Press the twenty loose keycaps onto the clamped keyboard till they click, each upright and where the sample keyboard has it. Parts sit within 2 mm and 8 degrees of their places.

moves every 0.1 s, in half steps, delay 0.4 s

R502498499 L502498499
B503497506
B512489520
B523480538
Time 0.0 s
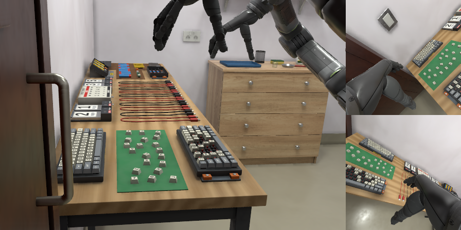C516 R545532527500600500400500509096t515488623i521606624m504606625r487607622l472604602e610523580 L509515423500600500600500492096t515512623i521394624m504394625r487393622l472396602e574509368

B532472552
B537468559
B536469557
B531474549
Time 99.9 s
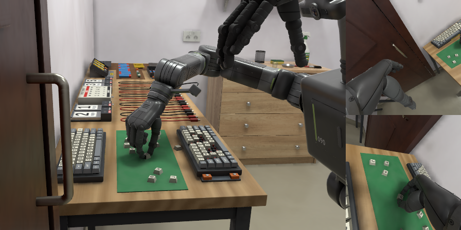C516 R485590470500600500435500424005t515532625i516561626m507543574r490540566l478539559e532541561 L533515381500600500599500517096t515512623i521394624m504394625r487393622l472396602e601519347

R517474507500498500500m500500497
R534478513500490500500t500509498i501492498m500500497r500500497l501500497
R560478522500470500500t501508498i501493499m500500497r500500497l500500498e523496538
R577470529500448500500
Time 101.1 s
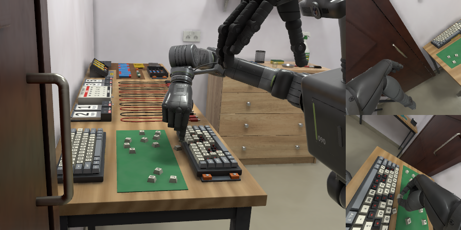C516 R511581480499600500496500400001t515535625i516559626m507543568r490541560l479540554e540544574 L533515381500600500599500517096t515512623i521394624m504394625r487393622l472396602e601518346

R503500501
hold
hold
R503502501500498500500t500504499i500496499
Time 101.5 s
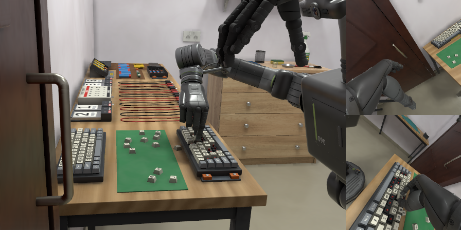C516 R519581483500600499512499401001t515535625i516559626m507543568r490541560l479540554e542545578 L533514381500600500599500517096t515512623i521394624m504394625r487393622l472396602e601518347

R503506501t500501500i500499500
Rt500499500i500501500
R500502500t500498500i500501500
Rt500498500i500502500
Rt500497500i499503500
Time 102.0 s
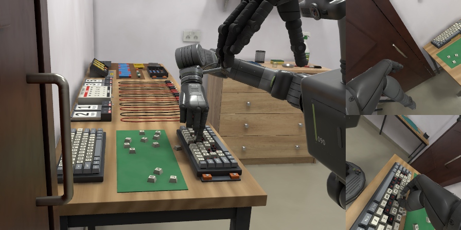C516 R519581483500600500512500401002t515535625i516559626m507543568r490541560l479540554e542546578 L533514381500600500599500517096t515512623i521394624m504394625r487393622l472396602e601519347

Rt500494499i499508499m500500502r500500502l500500502
Rt500496500i499509499m500501503r500499503l500498503
Rm499501504r500499504
R503498501i500502500m499500502l501499503
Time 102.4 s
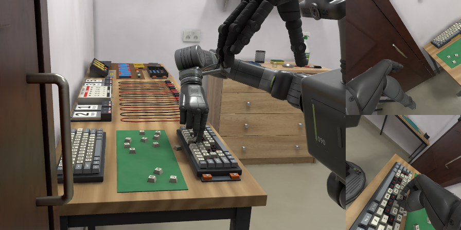C516 R519582483500600500513499401005t515532625i516560626m507543568r490541560l479540554e542546578 L533514381500600500599500517096t515512623i521394624m504394625r487393622l472396602e601519347

R501494506503500501500i500498500m500500502r500500502
R500486513508500502500t501499500i500497500m500500502r500500502
R497484520513500502500m500500502
R497490520515500503500t500501500m500500502
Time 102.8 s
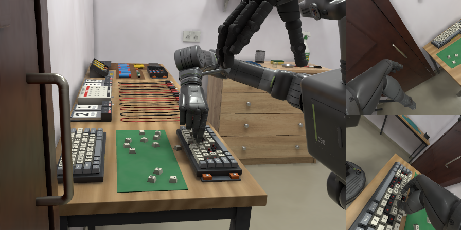C516 R519582483500600500513500401013t515528625i515568625m507544571r490540563l478539557e542546577 L533515381500600500599500517096t515512623i521394624m504394625r487393622l472396602e601519347

R498500517513500502500
R498510510
R500520504
R501528502
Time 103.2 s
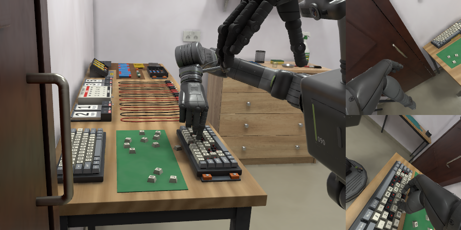C516 R519580485499600504513504401013t515527625i515566625m506544573r490540566l479539559e542544577 L533515381500600500599500517096t515512623i521394624m504394625r487393622l472396602e601519347

R502530504502498499500
R501530506
R501518506
R502502508i499505503
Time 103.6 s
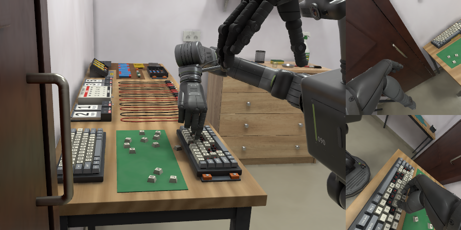C516 R518582487498600509512510401011t515528625i515565625m506544574r490540566l479539559e542544577 L533514381500600500599500517096t515512623i521394624m504394625r487393622l472396602e601519347

R502486508
R501472506i499505502e500482496
R503468501e501482497
R504478500i500499499e502488499
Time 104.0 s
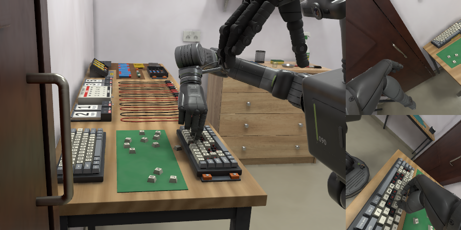C516 R518582487498600509513509401010t515528625i516562624m506544574r490540566l479539559e541545577 L533515380500600500599500517096t515512623i521394624m504394625r487393622l472396602e601519347

hold
hold
hold
hold
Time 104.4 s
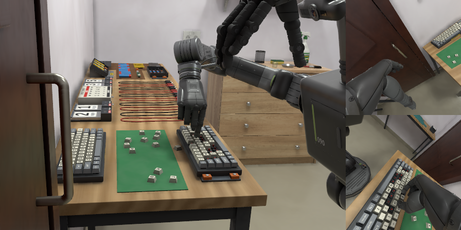C516 R518578488499599510513510401012t515528625i515567626m506544574r490540566l479539559e542543576 L533515381500600500599500517096t515512623i521394624m504394625r487393622l472396602e601519347

hold
R484486509498510501500
R461478516496522500500
R426480526493538499500
